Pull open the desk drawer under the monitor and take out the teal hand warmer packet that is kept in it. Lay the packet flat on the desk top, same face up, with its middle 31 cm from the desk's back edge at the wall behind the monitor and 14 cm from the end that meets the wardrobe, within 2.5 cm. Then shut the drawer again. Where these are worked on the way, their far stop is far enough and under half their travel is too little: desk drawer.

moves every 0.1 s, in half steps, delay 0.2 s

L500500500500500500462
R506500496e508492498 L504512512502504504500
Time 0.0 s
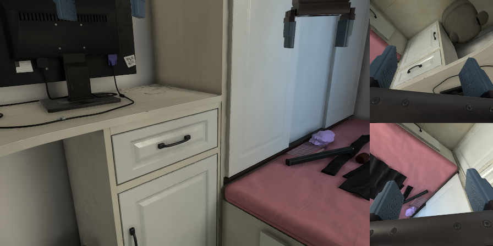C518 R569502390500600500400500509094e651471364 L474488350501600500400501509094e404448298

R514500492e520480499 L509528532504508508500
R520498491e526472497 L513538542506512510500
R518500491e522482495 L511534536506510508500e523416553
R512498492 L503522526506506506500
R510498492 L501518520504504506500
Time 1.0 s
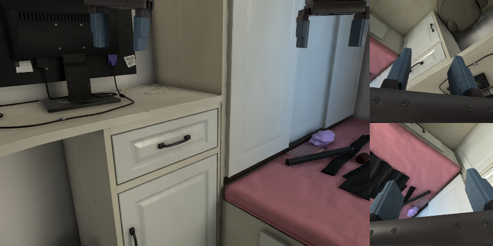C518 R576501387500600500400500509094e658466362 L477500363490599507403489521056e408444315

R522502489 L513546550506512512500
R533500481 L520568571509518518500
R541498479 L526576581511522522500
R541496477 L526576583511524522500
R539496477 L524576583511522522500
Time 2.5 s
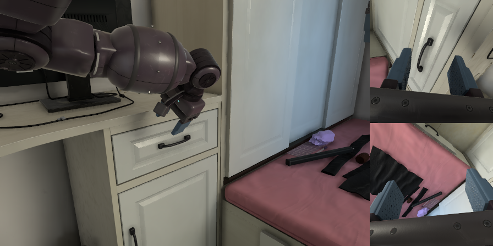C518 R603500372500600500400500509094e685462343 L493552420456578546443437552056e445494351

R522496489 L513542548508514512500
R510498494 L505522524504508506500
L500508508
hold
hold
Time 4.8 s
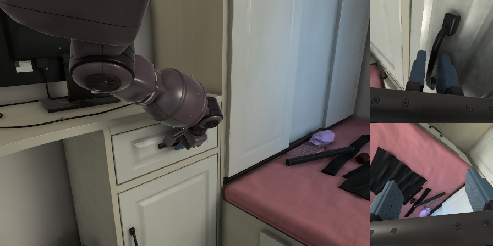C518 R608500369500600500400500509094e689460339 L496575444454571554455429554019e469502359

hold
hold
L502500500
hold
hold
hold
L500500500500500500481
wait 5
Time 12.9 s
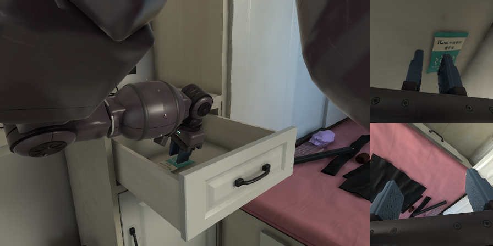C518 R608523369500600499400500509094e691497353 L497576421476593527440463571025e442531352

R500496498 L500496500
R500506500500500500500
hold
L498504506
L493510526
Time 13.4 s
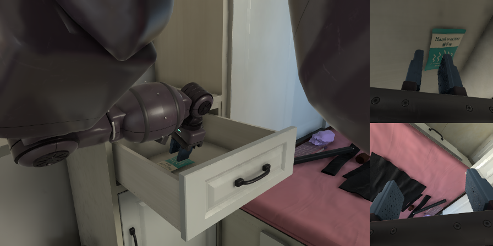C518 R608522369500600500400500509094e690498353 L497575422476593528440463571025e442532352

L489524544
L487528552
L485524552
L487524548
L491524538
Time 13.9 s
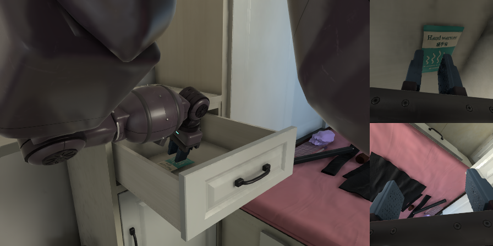C518 R608522369500600500400500509094e690497353 L494579431476593528440463571025e446532356

L493524522
L498522510
L504522496
L514518484496500496500
L527512469492500494500
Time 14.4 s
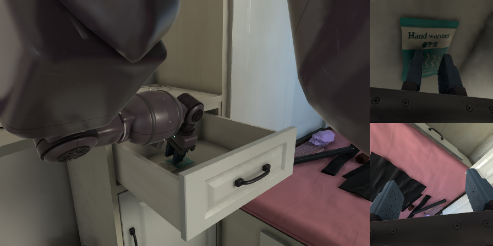C518 R608522369500600500400500509094e690497353 L493585438476593528440463571025e449533358

L533506459490500492500
L535506457490500492500
L527504467492500494500
L517504482
hold
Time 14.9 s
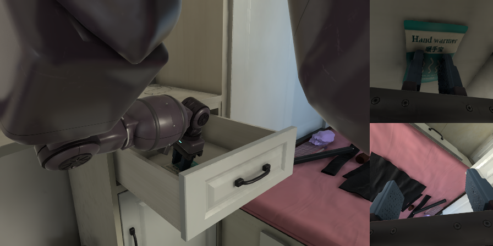C518 R608522369500600500400500509094e690498353 L500587429481596522438471573025e450536355

hold
hold
hold
L498480498498500498540
L494460496496500496540
L484456490490500492540
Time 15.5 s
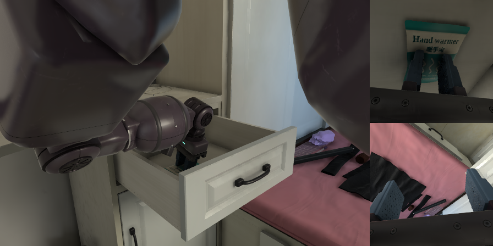C518 R608522369500600500400500509094e690498353 L501586427482596521438473574025e450536355

L475468477482500485540
L469480473477498481540
L471484473477498481540
L477488477482498485529
L482492483486500490500
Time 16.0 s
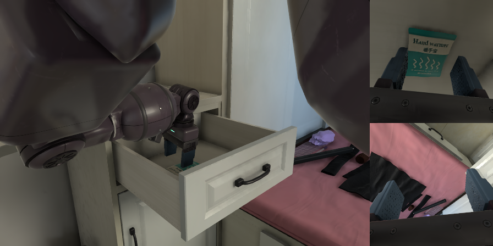C518 R608522369500600500400500509094e691498353 L494577422496600505435494576070e443532352

L490496492492500494500
hold
hold
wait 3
L514516514500502500500
L527528529500504500500
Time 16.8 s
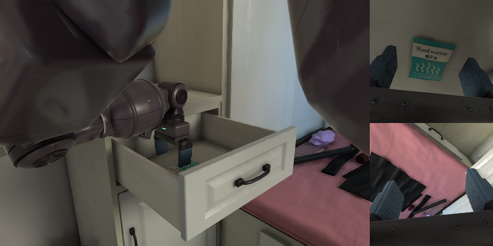C518 R608522369500600500400500509094e690498353 L493576420500600500435500576094e441531351

L535536535500504500500
L531534531500504500500
L521532523
L514530512
L506528504
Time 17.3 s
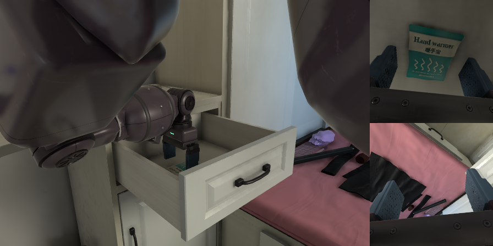C518 R608522369500600500400500509094e690498353 L499583427500600500437500578094e450535357

L502524500
L500514500
hold
hold
L498504500500500500469
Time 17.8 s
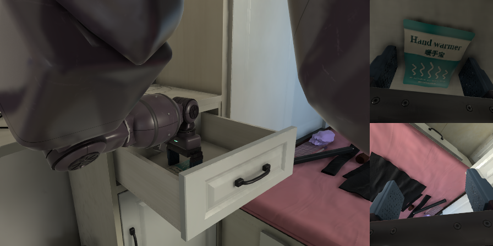C518 R608522369500600500400500509094e691497353 L501589428500600500437500578094e452536357

hold
hold
L498504500500500502500
hold
L498504500
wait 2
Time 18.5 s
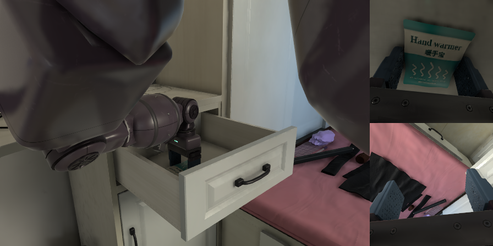C518 R608522369500600500400500509094e690498353 L501589428500600500438500578064e452536357

hold
hold
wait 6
L498502500
L498492500
L498480500
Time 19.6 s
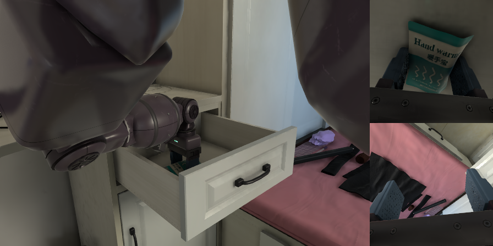C518 R608522369500600500400500509094e690498353 L501589428500600500438500578063e452536357

L500464502
L500454502
L500452500
L500454500
L500470500
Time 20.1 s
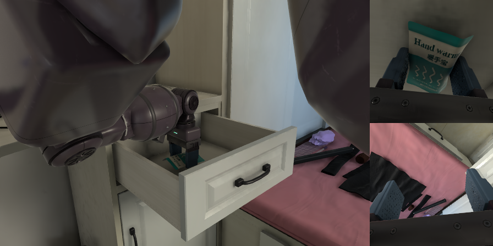C518 R608522369500600500400500509094e690497353 L500580428500600500438500578063e449533358

hold
hold
hold
hold
hold
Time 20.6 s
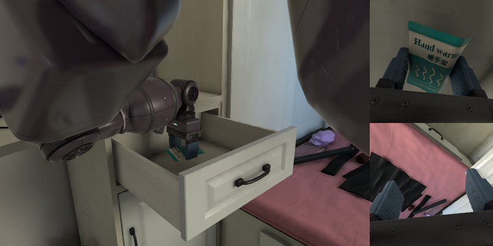C518 R608522369500600500400500509094e690498353 L500576428500600500438500578063e449532359

hold
L510472490500496500500
L521440481500492500500
L525408481500488500500e492478516
L524398489500486500500e483450534
L522390501500486500500e475420549
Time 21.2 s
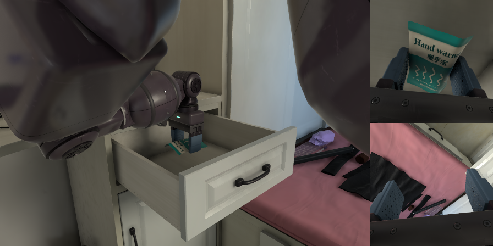C518 R608522369500600500400500509094e690498353 L504565425500600500434500575063e448530360

L518388511500484500500e474402557
L511388524500482500500e482396558
L505396540500480500500e492398554
L494414564500480500500e505408550
L482440586500480498500e517428544
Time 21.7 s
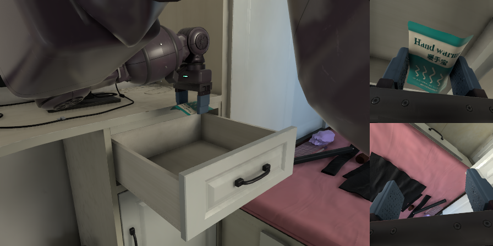C518 R608522369500600500400500509094e690497353 L508537429499600500424499565063e443507374

L471470601500482498500e529458541
L465490605500484500500
L465502607500486500500
L465504609500486500500
L465506605502486502500
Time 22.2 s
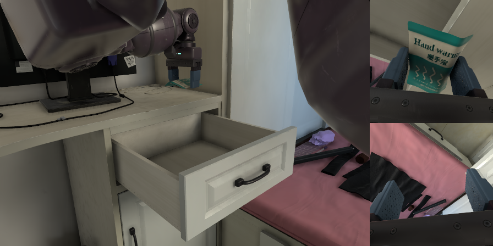C518 R608522369500600500400500509094e690498353 L501529454500600500414500552063e451496384

L465510601502488502500
L469520589502490500500
L474532573502492500500
L483546546502494502500
L493552518
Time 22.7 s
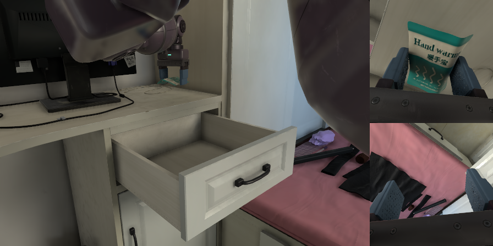C518 R608522369500600500400500509094e690498353 L492533478501600500409501542063e469491395

L498548502
L500536500
L502518500
hold
hold
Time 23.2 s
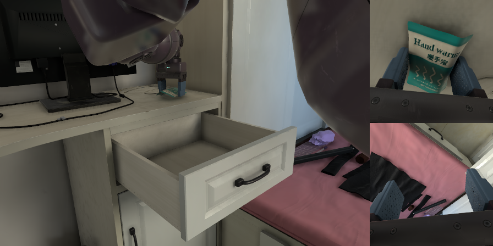C518 R608522369500600500400500509094e690498353 L492543481500600500409500541063e474494396

hold
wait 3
L500500500500500500531
hold
hold
hold
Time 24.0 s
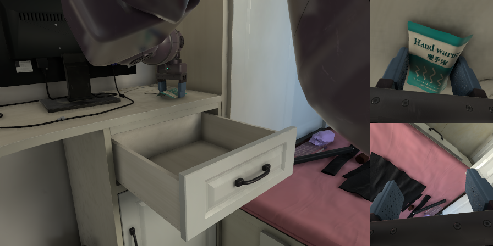C518 R608522369500600500400500509094e690498353 L492543481500600501409500541064e474495396

hold
hold
L500490498
L504468496
L516452484500502500500
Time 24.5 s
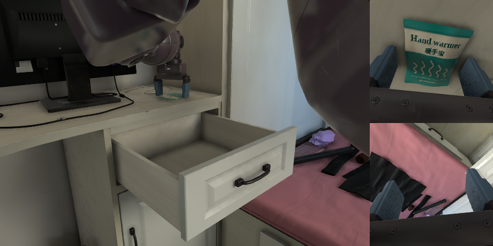C518 R608522369500600500400500509094e690498353 L492542480500600500409500541094e474494395

L541454463504506500500e454498485
L564472442506510500500e445514474
L578488428508512498500e451524473
R500500500 L584498422508512498500
L586504418508512498500
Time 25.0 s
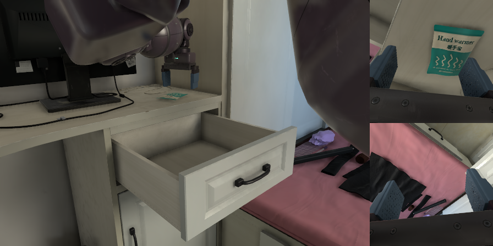C518 R608522369500600500400500509094e691498353 L503533470500600505411498546094e463496391

L586510418506512500500
L586514418506510500500
L586512420506510498500
L586512418508510498500
L586512420508512498500e516522498
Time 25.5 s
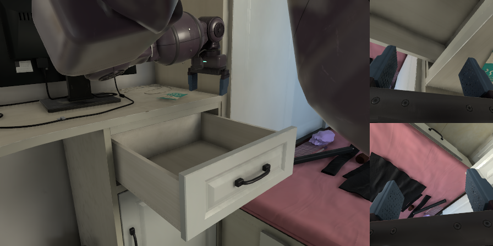C518 R608522369500600500400500509094e690498353 L525535448501599511416494554094e460503387

L584516418506512500500
L584512420506510500500
L586514418506510500500
L586512418506510498500
L584512418506510498500
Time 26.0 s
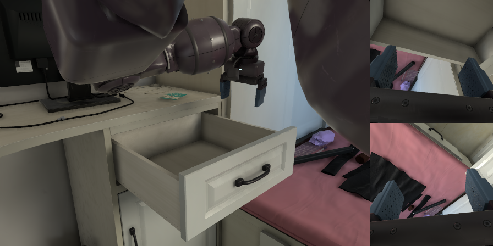C518 R608522369500600500400500509094e690498353 L547539428502598518422490562094e467510387

L584512420508510498500
L586512420508512500500
L584516420506512500500e568522506
L580524424506510500500
L566542436508510500500
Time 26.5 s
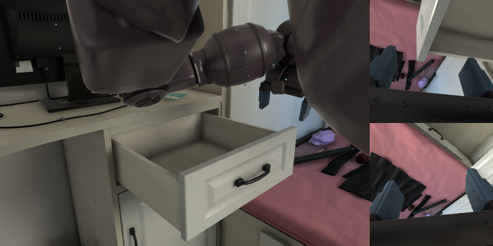C518 R608522369500600500400500509094e690498353 L569542407505597524428487568094e483517389

L545568455506510500500
L523582477504508498500
L506576494504506498500
L500554500
L498526502
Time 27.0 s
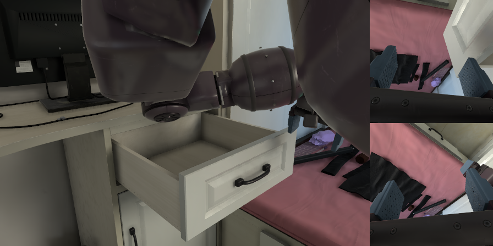C518 R608522369500600500400500509094e690498353 L579558397507596528433483572094e491526385

hold
hold
hold
L485500518
L467502539502500502500
L448502561504498504500e456474509
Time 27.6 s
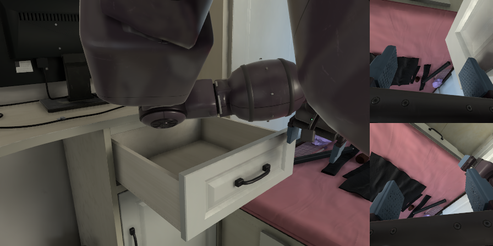C518 R608522369500600500400500509094e690498353 L579561397507596529433483573094e489527384

R500500500 L440504574506498506500
L421506598508496508500
L415506602510498508500
L413506604510496508500
L413506604510496508500
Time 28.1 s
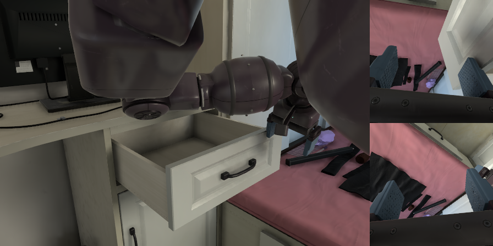C518 R608522369500600500400500509094e690498353 L566562413504595532433479571092e477520385

L413506606510496510500
L413506604510496510500e462466505
L413506604510496508500
L413506602510496508500
L417506596510496508500
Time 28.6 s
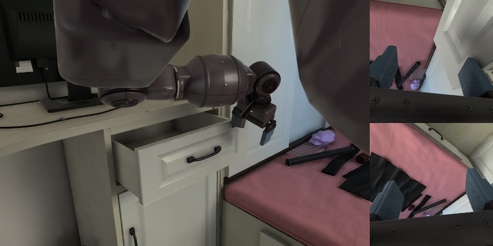C518 R608522369500600500400500509094e690498353 L546563437497592539433470568092e467513386

L426504586508496508500
L440504566506498506500
L455502547506498504500
L467502535504498504500
L469502531
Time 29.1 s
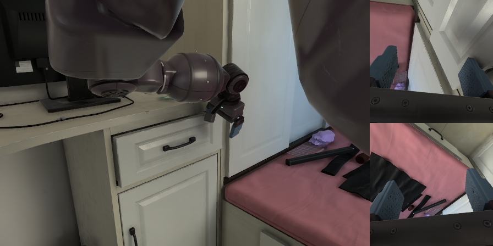C518 R608522369500600500400500509094e690498353 L531564456493590544434463565093e464510386

L475500521
hold
hold
hold
L500490494
L519478473e498490502
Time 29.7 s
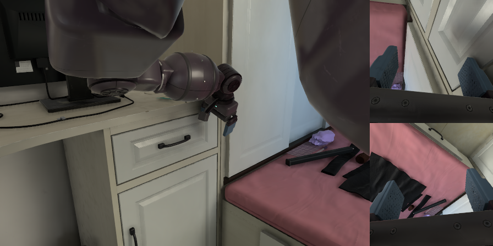C518 R608522369500600500400500509094e690498353 L528564459492589544434462564091e465510386

L542466447e500490504
L554466436502500502500
L548474443
L537480459
L521486477
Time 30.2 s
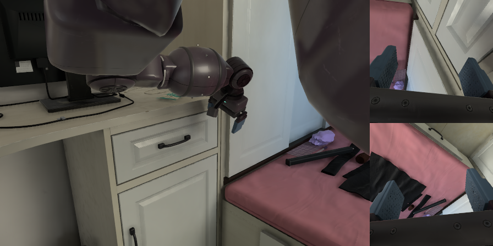C518 R608522369500600500400500509094e690498353 L536558449490589545434460564094e465509387

hold
L500502500
hold
hold
hold
